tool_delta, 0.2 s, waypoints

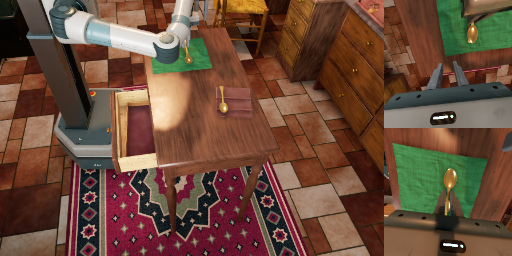R -14 938 1354, 0 100 0, 99 0 17, 13. L 65 873 1499, 0 100 0, -98 0 -18, 33. Base. Camera 1122, 2 76 64, 100 -2 0

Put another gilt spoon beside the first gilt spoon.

R500500523500500500487 L501500500500500500500 B500500500
